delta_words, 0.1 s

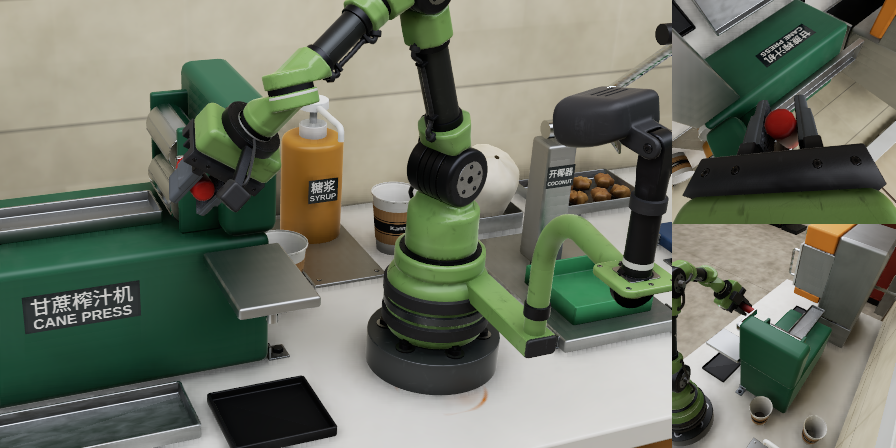R -143 502 1124, -62 76 20, -78 -55 -31, 26. Camera 1662, 2 43 90, 100 -4 0

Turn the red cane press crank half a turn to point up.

R right 14 up 41 away 5 close 5
